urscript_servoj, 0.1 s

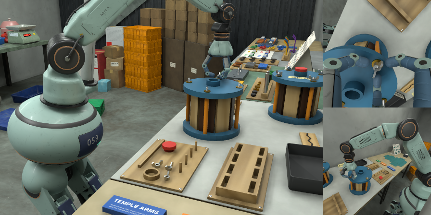R joints -42 33 81 -6 60 37, 419 377 188, 0 0 -100, 99 14 0, 35, tips 0 -25 133, 23 13 133, -22 13 133. Torso joints 270. Base. Camera 698 -905 516, -36 87 -33, 92 38 0
servoj([-0.7273, 0.5799, 1.4104, -0.1116, 1.0494, 0.6427])
rq_move(192)
set_thumb([0.000, -0.025, 0.133])
set_index([0.023, 0.013, 0.133])
set_middle([-0.022, 0.013, 0.133])
set_torso([0.270])
set_base([0.000, 0.000, 0.0000])

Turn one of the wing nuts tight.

servoj([-0.7275, 0.5845, 1.4020, -0.1112, 1.0605, 0.1452])
set_thumb([0.000, -0.025, 0.132])
set_index([0.022, 0.013, 0.133])
set_base([0.000, 0.000, 0.0001])
